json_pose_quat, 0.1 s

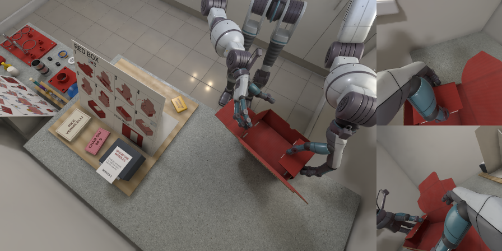R 608 91 953, 39 88 -28, 92 -36 16, 119, tips 21 -26 144, 30 143 145, 6 143 147. L 727 274 929, 29 -54 -79, -35 -83 44, 72, tips 21 -11 153, 30 -104 154, 6 -104 154. Base. Camera 1010 -28 1620, -33 -17 -93, -41 91 -2
{"right": {"position": [0.608, 0.091, 0.953], "rotation": [0.284, -0.630, -0.490, -0.531], "gripper": 0.119, "thumb": [0.021, -0.026, 0.144], "index": [0.030, 0.143, 0.145], "middle": [0.006, 0.143, 0.147]}, "left": {"position": [0.727, 0.274, 0.929], "rotation": [0.263, 0.937, -0.131, 0.189], "gripper": 0.072, "thumb": [0.021, -0.011, 0.153], "index": [0.030, -0.104, 0.154], "middle": [0.006, -0.104, 0.154]}, "base": [0.000, 0.000, 0.000]}

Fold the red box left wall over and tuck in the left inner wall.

{"right": {"position": [0.606, 0.094, 0.944], "rotation": [0.249, -0.631, -0.509, -0.530], "thumb": [0.020, -0.028, 0.142], "index": [0.030, 0.145, 0.143], "middle": [0.006, 0.145, 0.145]}, "left": {"position": [0.727, 0.274, 0.928], "thumb": [0.021, -0.012, 0.153]}}
